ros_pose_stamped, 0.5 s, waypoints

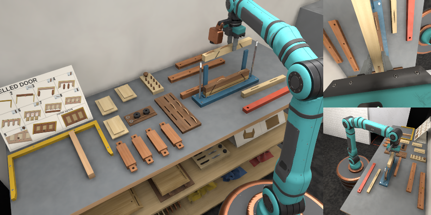R 683 -90 262, 0 0 -100, -99 -15 0, 26. Base. Camera -309 616 915, 72 -22 -66, -35 -93 -8
pose: {position: {x: 0.6828, y: -0.0899, z: 0.2625}, orientation: {x: -0.757, y: 0.654, z: -0.001, w: 0.002}}
gripper: {position: 0.0257}
base: {forward: 0.0000, left: 0.0000, turn_left: 0.000}

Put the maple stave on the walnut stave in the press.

pose: {position: {x: 0.6502, y: -0.0994, z: 0.1506}, orientation: {x: -0.757, y: 0.653, z: 0.002, w: 0.001}}
gripper: {position: 0.0000}
base: {forward: 0.0000, left: 0.0003, turn_left: 0.000}
